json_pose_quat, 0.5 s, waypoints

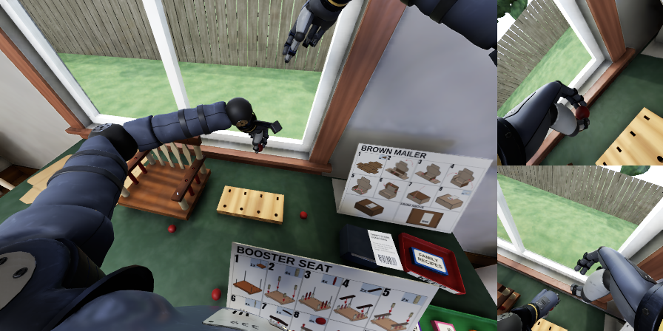R 646 72 551, -1 39 -92, 99 11 3, 26, tips 15 26 124, 24 67 125, 6 67 125, -10 40 66, -21 39 60. L 603 125 252, 0 -1 -100, -98 21 -1, 22, tips 15 -27 124, 24 -63 125, 6 -65 125, -10 -42 56, -22 -42 51. Base. Head 17 47. Camera 126 23 678, 65 20 -74, 29 -96 0
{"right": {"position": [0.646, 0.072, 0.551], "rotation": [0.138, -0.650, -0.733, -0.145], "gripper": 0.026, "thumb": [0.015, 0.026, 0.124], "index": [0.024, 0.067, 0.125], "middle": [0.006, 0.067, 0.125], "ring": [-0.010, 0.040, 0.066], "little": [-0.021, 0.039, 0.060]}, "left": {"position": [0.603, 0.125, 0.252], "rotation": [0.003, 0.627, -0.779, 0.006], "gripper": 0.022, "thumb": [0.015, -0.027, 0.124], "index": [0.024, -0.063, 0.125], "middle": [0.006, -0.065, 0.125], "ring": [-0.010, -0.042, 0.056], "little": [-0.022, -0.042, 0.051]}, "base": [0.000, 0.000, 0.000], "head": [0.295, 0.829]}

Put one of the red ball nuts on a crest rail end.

{"right": {"position": [0.646, 0.071, 0.551], "thumb": [0.015, 0.025, 0.124], "middle": [0.006, 0.068, 0.125]}, "left": {"position": [0.583, 0.297, 0.347], "rotation": [0.002, 0.673, -0.740, 0.003], "gripper": 0.008, "thumb": [0.017, -0.042, 0.121], "index": [0.023, -0.057, 0.123], "middle": [0.006, -0.057, 0.123], "little": [-0.021, -0.042, 0.051]}, "head": [0.297, 0.829]}
